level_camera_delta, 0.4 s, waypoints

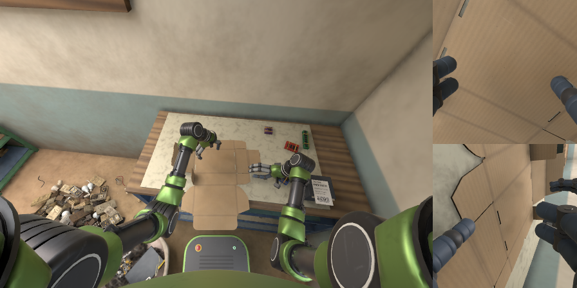R 189 784 349, -89 44 16, -43 -90 8, 59, tips 0 -39 146, 12 38 146, -12 38 146. L -41 769 464, 0 100 0, 89 0 47, 92, tips 0 55 146, 12 -54 146, -12 -54 146. Base. Head 0 56. Camera 1718, 0 83 56, 100 0 0

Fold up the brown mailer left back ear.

R500500500500500500499t500500500i500499500m500500500 L516572497501500500501t500500500i500500500m500500500 B500500500 E501500
